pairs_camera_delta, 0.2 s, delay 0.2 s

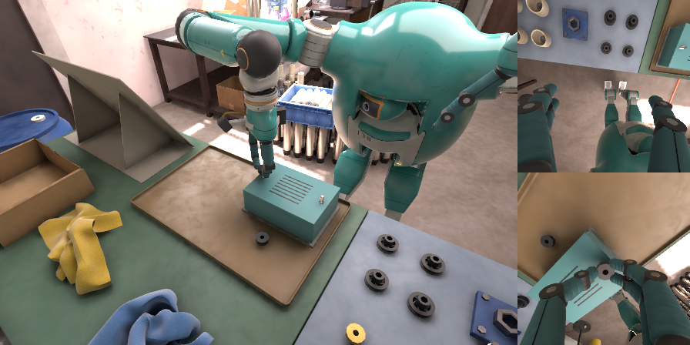R 11 -12 606, 4 76 65, -23 -62 75, 15, tips 0 -16 145, 12 16 146, -12 16 146. L 352 -56 412, 4 77 64, -85 -31 42, 126, tips 0 75 145, 12 -74 147, -12 -74 147. Base. Camera 477, -5 -77 -64

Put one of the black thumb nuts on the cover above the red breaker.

R: position x=+0 y=+5 z=+5 grip=-14 thumb thumb_x=+0 thumb_y=+21 thumb_z=-10 index index_x=+0 index_y=-17 index_z=-7 middle middle_x=+0 middle_y=-19 middle_z=-8 | L: position x=+0 y=+0 z=+0 | base forward=+0 left=+0 turn_left=+0.0
